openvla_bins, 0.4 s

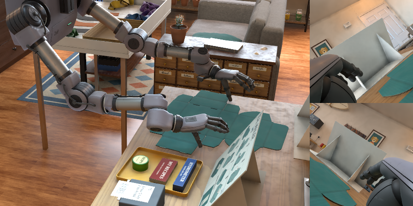R 213 121 1708, 65 65 39, 76 -60 -25, 96, tips 15 -12 123, 26 105 124, 5 106 125, -16 106 122, -40 102 103. L 374 -40 2030, 53 85 0, -62 38 69, 96, tips 15 12 123, 26 -105 124, 5 -106 125, -16 -106 122, -40 -102 103. Base. Camera 1781, 2 -89 -46

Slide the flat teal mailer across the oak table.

116 126 133 128 128 128 255 128 128 128 128 128 128 128 128 128 128 128 128 128 128 128 99 123 139 128 128 128 255 128 128 128 128 128 128 128 128 128 128 128 128 128 128 128 128 128 128
